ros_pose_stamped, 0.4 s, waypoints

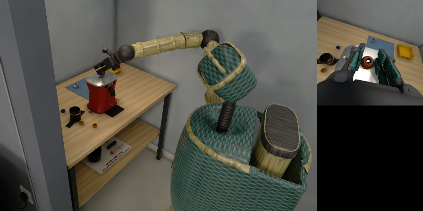R 782 -386 257, 74 -17 -65, -23 -97 -1, 37. Base. Camera 58 809 991, 24 -79 -57, -93 -35 10
pose: {position: {x: 0.7817, y: -0.3860, z: 0.2568}, orientation: {x: 0.901, y: -0.104, z: 0.418, w: 0.046}}
gripper: {position: 0.0366}
base: {forward: 0.0000, left: 0.0000, turn_left: 0.000}

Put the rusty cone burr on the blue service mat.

pose: {position: {x: 0.8048, y: -0.4199, z: 0.3245}, orientation: {x: 0.900, y: -0.099, z: 0.422, w: 0.045}}
gripper: {position: 0.0267}
